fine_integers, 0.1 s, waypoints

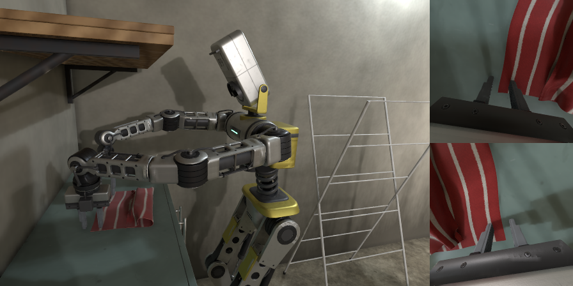R 597 -48 16, 0 17 -99, 100 -1 0, 34. L 605 176 16, 0 -17 -99, -100 1 0, 34. Base. Camera 435 929 442, -25 -94 -23, -97 25 4
59727,-4826,1562,-21460,-21179,-1853,3427,60459,17590,1588,21202,-21401,1796,3356,0,0,0

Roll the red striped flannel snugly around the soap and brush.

59756,-4791,906,-21536,-21211,-1712,3427,60502,17628,995,21281,-21483,1710,3357,5,1,1
